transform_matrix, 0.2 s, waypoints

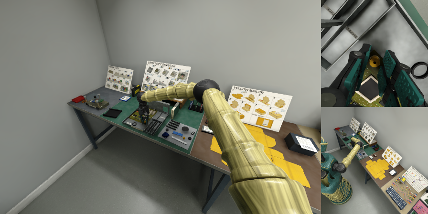R 912 -16 47, 0 0 -100, 12 99 0, 24. Base. Head -10 35. Camera 137 -15 728, 81 -14 -57, -17 -98 0
matrix: -0.993 0.121 0.002 0.912 0.121 0.993 0.000 -0.016 -0.002 0.001 -1.000 0.047; gripper: 0.024
base: 0.000 0.000 0.000
head: -0.174 0.612

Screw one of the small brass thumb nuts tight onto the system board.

matrix: -0.968 -0.250 0.001 0.911 -0.250 0.968 0.006 -0.016 -0.002 0.005 -1.000 0.046; gripper: 0.000
head: -0.172 0.611
